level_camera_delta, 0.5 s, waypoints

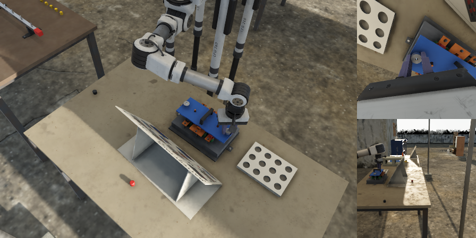R 231 928 615, 0 100 0, -100 0 -4, 24. Base. Camera 1839, 3 81 58, 100 -3 0

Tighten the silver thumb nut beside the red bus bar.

R499500500500562500476 B500500500
